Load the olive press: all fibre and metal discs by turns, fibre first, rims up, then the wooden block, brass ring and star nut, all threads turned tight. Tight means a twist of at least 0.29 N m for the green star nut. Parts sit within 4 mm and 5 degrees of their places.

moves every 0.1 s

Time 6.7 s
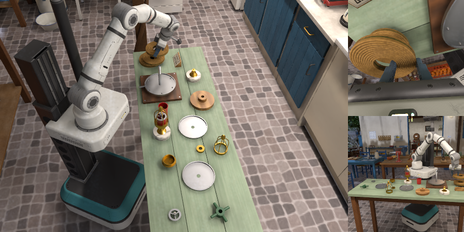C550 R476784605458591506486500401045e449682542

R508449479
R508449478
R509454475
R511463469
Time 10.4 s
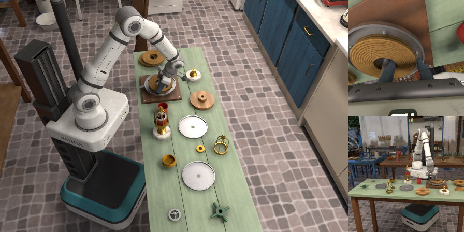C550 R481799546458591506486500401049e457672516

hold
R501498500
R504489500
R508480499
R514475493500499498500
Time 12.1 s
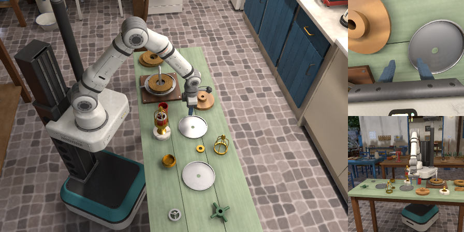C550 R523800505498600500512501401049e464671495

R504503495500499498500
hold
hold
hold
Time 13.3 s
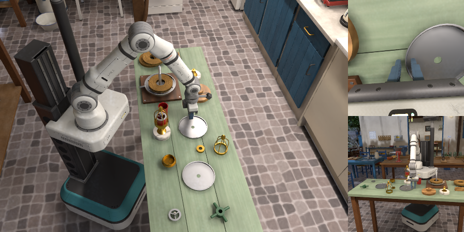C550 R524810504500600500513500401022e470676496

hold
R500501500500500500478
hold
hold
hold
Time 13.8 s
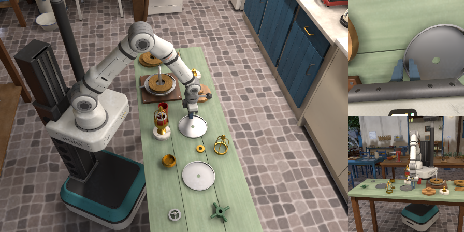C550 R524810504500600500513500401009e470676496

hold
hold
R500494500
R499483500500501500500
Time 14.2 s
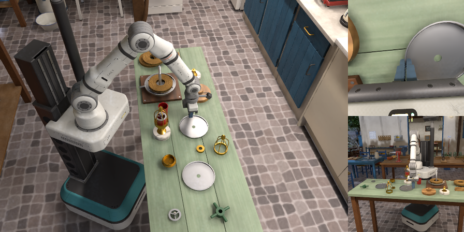C550 R524809505500600500513500401003e470676496

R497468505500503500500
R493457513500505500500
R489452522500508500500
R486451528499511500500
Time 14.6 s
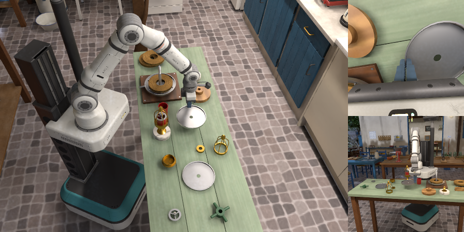C550 R521792511500600501504501400003e460668496

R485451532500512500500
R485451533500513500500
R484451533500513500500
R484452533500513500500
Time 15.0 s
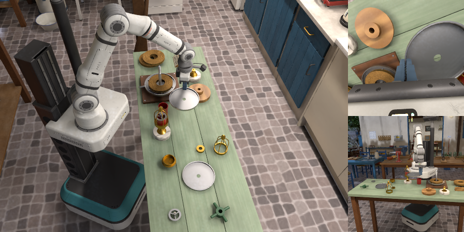C550 R515772524500600500485500401003e446660499

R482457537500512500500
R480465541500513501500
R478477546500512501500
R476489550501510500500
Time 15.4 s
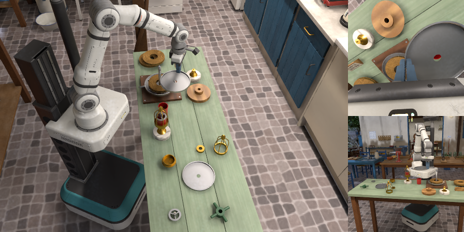C550 R508760538500600500470500405003e436656502

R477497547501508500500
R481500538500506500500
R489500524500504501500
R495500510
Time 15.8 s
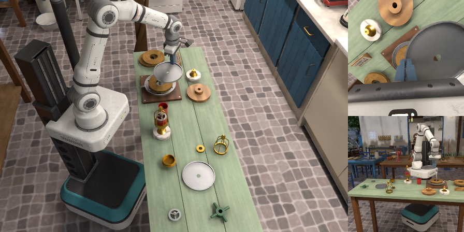C550 R501760555500600500461500408003e434656507

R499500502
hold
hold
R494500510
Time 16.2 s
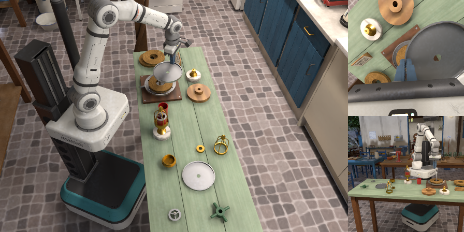C550 R501760555500600501461500408003e434656508

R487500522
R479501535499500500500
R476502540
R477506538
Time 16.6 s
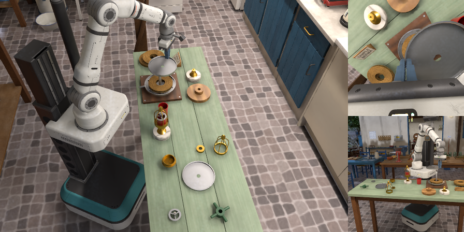C550 R494761567500600500461500408003e433657513

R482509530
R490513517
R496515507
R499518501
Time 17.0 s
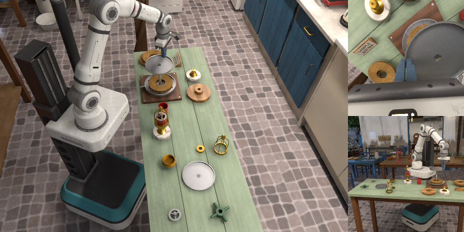C550 R489767575500600500461500408003e433660518

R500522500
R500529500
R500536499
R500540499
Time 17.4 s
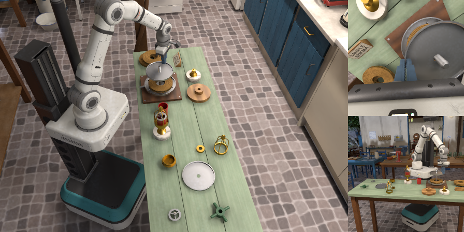C550 R489779575500600500461500408003e437663522

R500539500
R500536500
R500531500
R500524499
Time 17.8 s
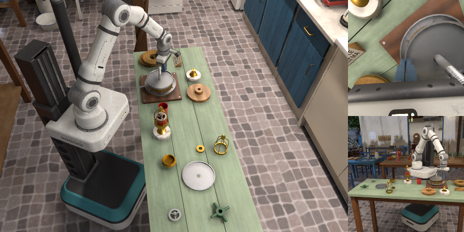C550 R489792575500600500461500408003e443668528

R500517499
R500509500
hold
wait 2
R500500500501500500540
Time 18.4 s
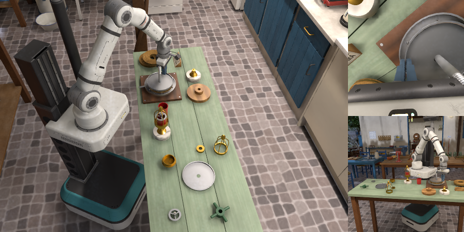C550 R489797575500600499461499408003e445671530

R500500500501500500540
R500500500500500500540
R500500500500500500540
R500500500500500500540
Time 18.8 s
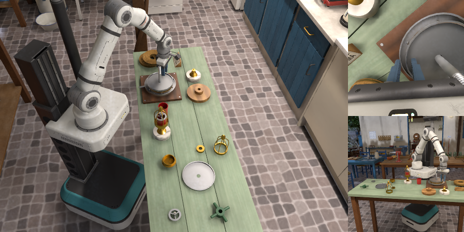C550 R489797575500600500461500408028e445671530

R499500499500500500540
R500500499500500500533
hold
hold
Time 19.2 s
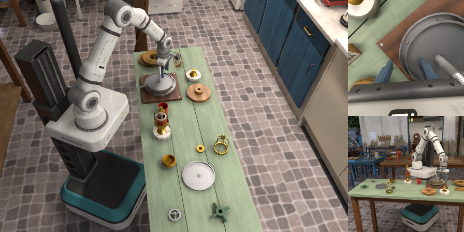C550 R489797575500600500461500408064e445670530

hold
hold
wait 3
R499494500
R499483501
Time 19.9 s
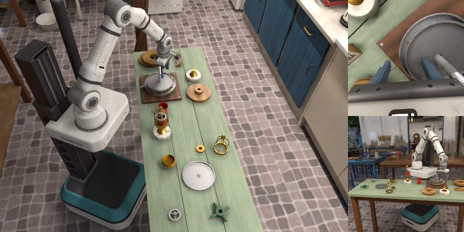C550 R489795575500600500461500408070e445670529

R493475510502500503500
R484474526504500509500
R475482540506500515500
R470494548507500517500
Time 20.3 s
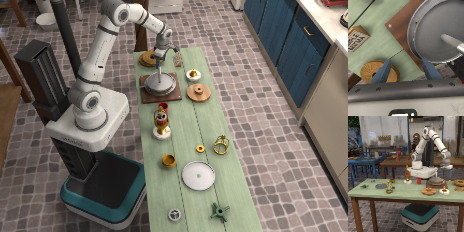C550 R482787586486599506461500408070e442669529

R468506549507500517500
R468513549507500517500
R472515544506499515500
R479513534505499512500
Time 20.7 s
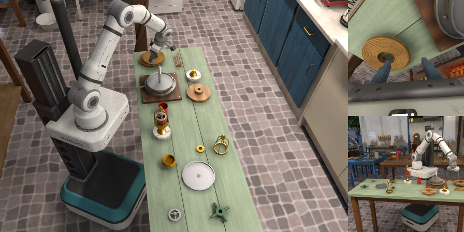C550 R471791605466593514461500408070e445677539

R486508521504500508500
R494504509
hold
hold
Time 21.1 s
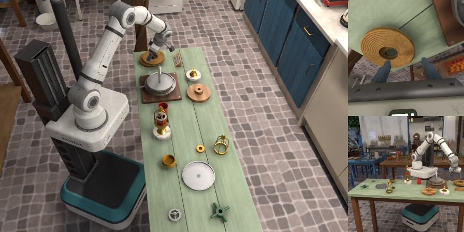C550 R468793609461591517461500408070e446681543

R498509501500500500497
R495517502
R494521502
R496519501
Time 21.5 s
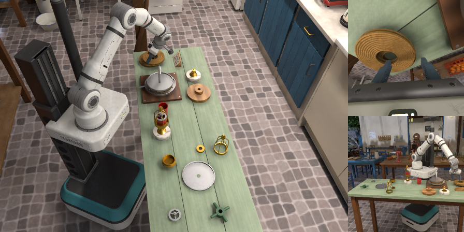C550 R467799609461591516461500408067e447683545

R498516500
R500513501
R500508500
R500503500
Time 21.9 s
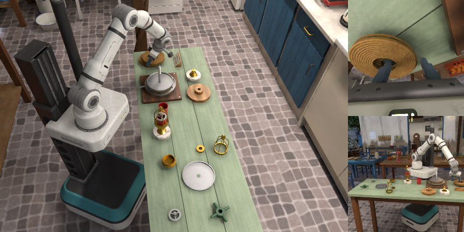C550 R466804609461591517461500408067e448686547

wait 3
R500500500500500500460
R500499500500500500460
R500499500500500500460
R500499500500500500460
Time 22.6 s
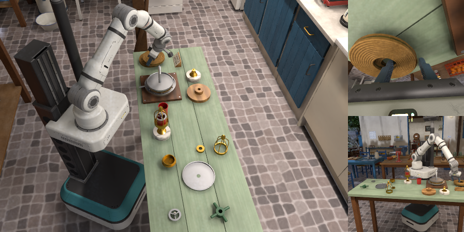C550 R466803610461591517461500408054e448686547

R500500500500500500460
R500500500500500500460
R500500500500500500490
R500500500500500500490
R500498500500500500490
R500490500
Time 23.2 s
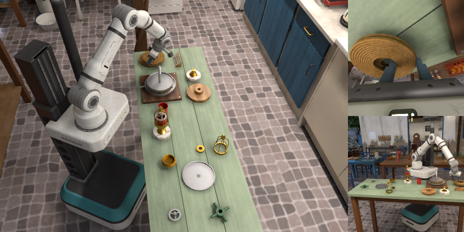C550 R466803610461591516461500408045e448686547

R500479499
R502467496500498500500
R504460492500496500500
R508454488500495500500
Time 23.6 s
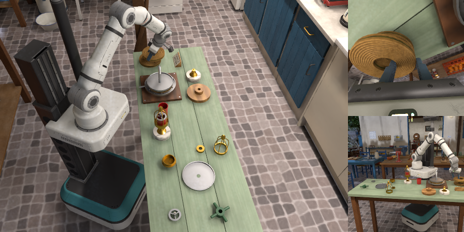C550 R467792608461591515463500407045e446680543

R509452484501493500500
R511451481501492500500
R511451481500492500500
R511451480500492500500
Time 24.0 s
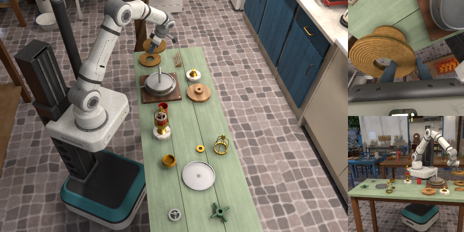C550 R471773601459591512473500404045e443672534

R512454479500492500500
R516466473500492500500
R520479468500493500500
R519491470500495500500
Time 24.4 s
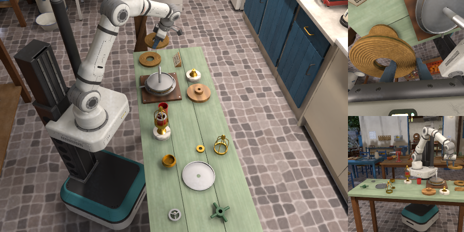C550 R477759591458591507483500401045e442667526

R514496477500497500500
R508499488
hold
R500500499
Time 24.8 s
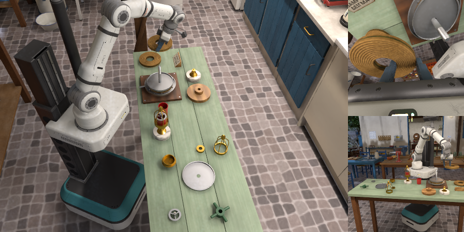C550 R481758584458591506486500401045e443666524

hold
hold
R500500487
R501501473
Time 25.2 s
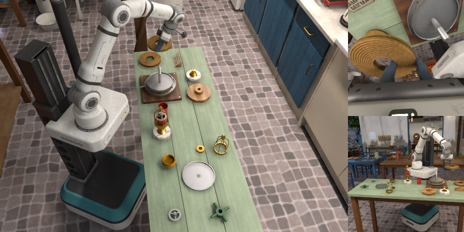C550 R481758583458591506486500401045e443666523

R501501458
R501501451
R501502447
R501503446
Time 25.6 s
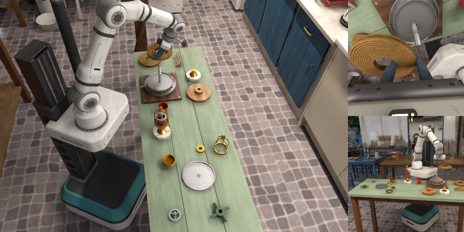C550 R481759564458591507486501401045e440660513

R501506450
R500510457
R501517472
R501524488
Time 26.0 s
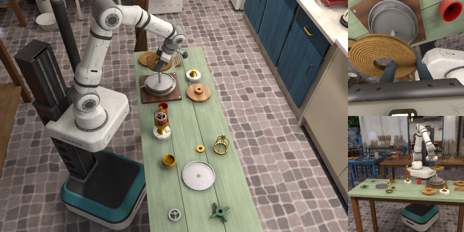C550 R481763547458591507486501401045e439658506

R501532498
R500538500
R499542500
R500543500
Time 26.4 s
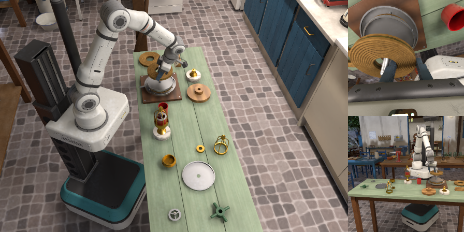C550 R481778546458590506486500401045e446662510

R500539500
R500532500
R500523500
R500517500
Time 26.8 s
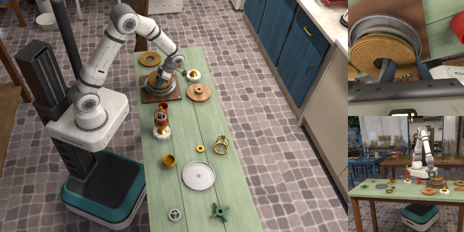C550 R481791546458590506486500401045e453668514

R500509500
hold
hold
R500501500500500500510
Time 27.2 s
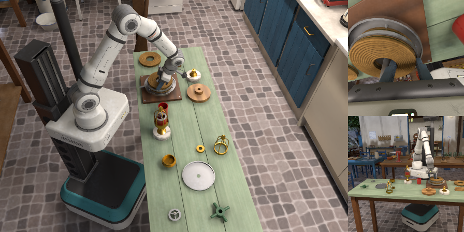C550 R481794547458591506486500401045e454669514

R500501500500500500504
hold
hold
R502496499
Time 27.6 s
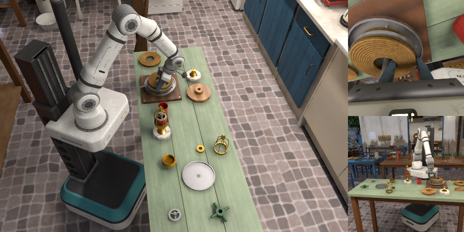C550 R481794547458591506486500401047e454669514

R505486499
R510477496500500499500
R513473490500500498500
R516478477500500497500
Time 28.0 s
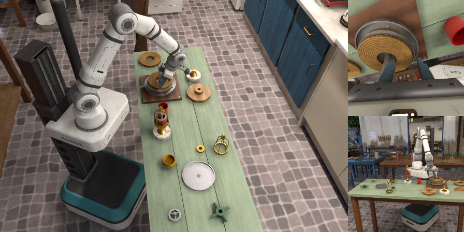C550 R485785544460591506486500401049e452666511

R520487461499500496500
R523494450499500495500
R524496446499500494500
R524496445499500494500
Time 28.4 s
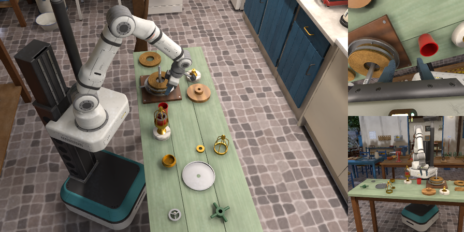C550 R494782524466594505486501401049e451663502

R523496445499500493500
R523496445499500493500
R523496445498499494500
R524496445498499494500
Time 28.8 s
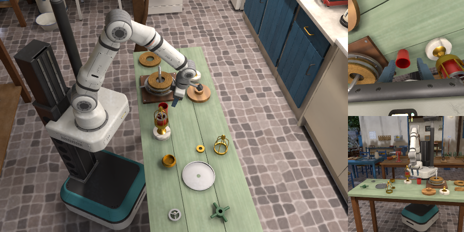C550 R503781502474597504486501401049e450661492

R524497446498500494500
R524497446499500493500
R524497445499500493500
R524500445498500494500
